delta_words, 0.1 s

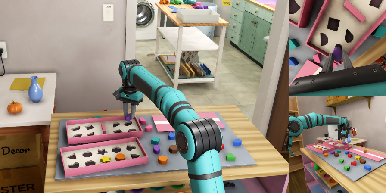R -38 779 1402, 0 100 0, -89 0 45, 27. Base. Camera 852, 2 44 90, 100 -4 0

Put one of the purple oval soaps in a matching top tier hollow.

R left 4 down 17 away 2 cw 1 close 9 B500500500
